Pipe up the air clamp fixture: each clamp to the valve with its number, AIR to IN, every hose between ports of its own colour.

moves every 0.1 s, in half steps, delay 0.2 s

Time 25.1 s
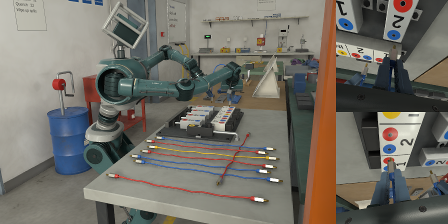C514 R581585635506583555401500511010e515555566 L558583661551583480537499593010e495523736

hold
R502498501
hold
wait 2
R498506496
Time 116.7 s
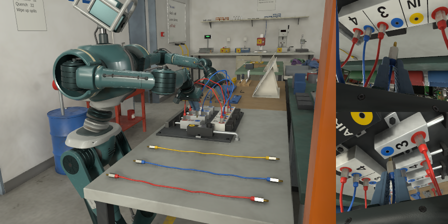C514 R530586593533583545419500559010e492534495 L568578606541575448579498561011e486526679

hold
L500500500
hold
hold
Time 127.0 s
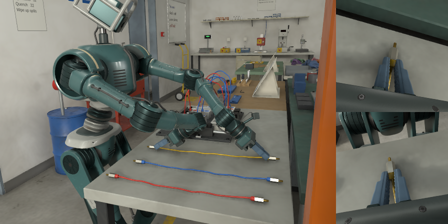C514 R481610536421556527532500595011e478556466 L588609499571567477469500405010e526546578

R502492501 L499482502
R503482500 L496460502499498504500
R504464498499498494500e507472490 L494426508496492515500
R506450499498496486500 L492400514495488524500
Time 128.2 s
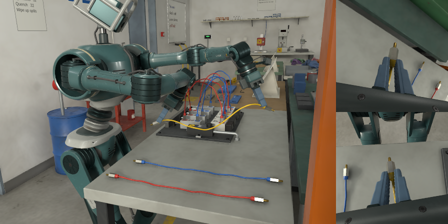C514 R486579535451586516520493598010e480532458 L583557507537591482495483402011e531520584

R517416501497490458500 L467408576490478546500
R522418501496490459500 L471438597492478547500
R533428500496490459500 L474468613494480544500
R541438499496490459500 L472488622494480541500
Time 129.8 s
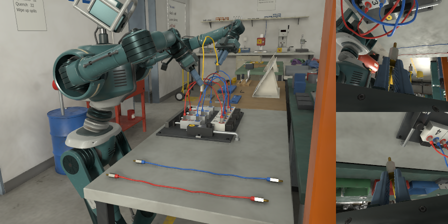C514 R530545535554584508485500599010e477503459 L555530594449575458562499421011e520511649

R500500500
hold
hold
hold
B499502498
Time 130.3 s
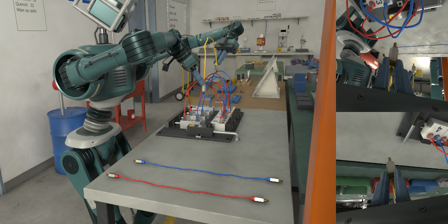C514 R531545535555583508485500599010e477503460 L555530596448574458563500422011e519510651

B497506495
B495510491
B494514488
B492517484
B490521481
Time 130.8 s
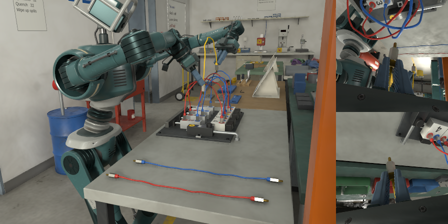C514 R531545536555583507487500599010e475503461 L555530597447574459562500421011e520510652

B489524478
B488527475
B486530472
B485533470
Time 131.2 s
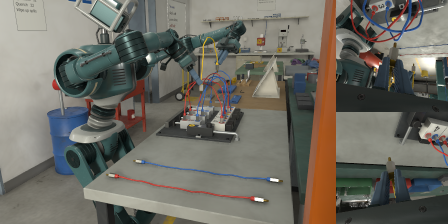C514 R529545540555583504492500600010e470503468 L556530599445574462557500418011e524510656

B484535468
B484536466
B483538465
B483539465
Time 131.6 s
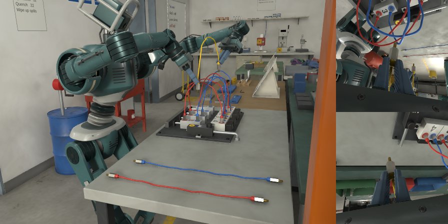C514 R526545546555583499501500600010e461503479 L559530602442574466550500413011e532510662

B482540464
B482540463
B482540463
B483539465
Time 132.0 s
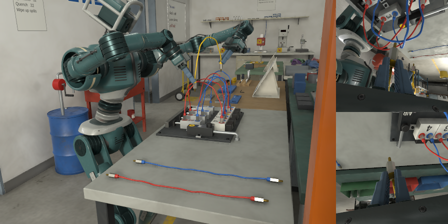C514 R524545553555583493511500599010e452503494 L562530606439574473540500409011e542510669

B483538465
B484536466
B485534468
B485532471
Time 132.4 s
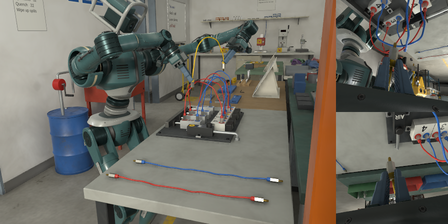C514 R523545561554583487522500598010e444503510 L566530610436574479530500405011e552510674

B486530473
B488527475
B489524478
B490520481
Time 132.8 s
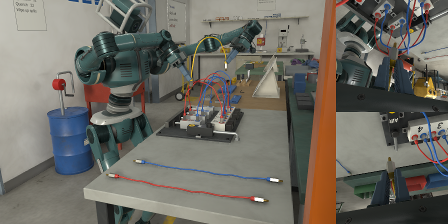C514 R522545568553583483531500595010e439503524 L570530612435574485522500402011e562510677

B492517484
B494513488
B496509492
B498505495
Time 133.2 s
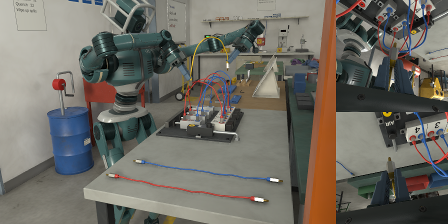C514 R521545572552583480536501593010e437503533 L572530613434574489516500401011e568510679

hold
hold
hold
hold
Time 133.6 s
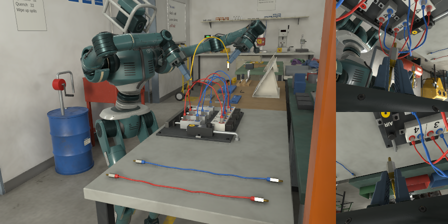C514 R522545573551583479538500593010e436503536 L573530613434574490514500401011e570510679

R500514500 L500514500
R502532501 L500534503
R500562503 L500564503
R502588504 L502590504
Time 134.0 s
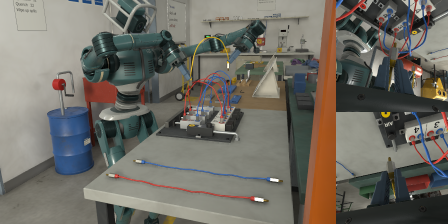C514 R522546573551583479538500593010e436503535 L573531613434574490514500401011e570510679

R502608504501498498500 L501610506
R502616504 L501620506
R500614503498498499500 L501624506501498498500
R500602503 L501622506
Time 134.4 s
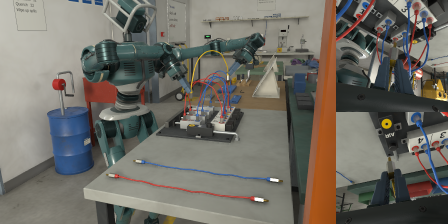C514 R522563574552583479537500593010e438512534 L573548614433574490514500401011e571517683

R499572502 L501614506e500528503
R499544502 L501602506e502524494
R500520500 L500572503e502516491
L502546501
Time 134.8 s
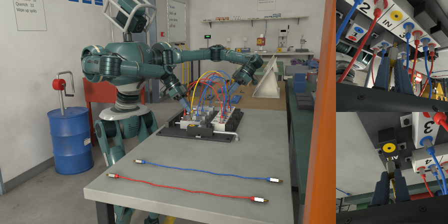C514 R522584574552583479537500593010e441524534 L573574615433574490515500401011e571524685

L500520500
L500506500501500498500
hold
hold
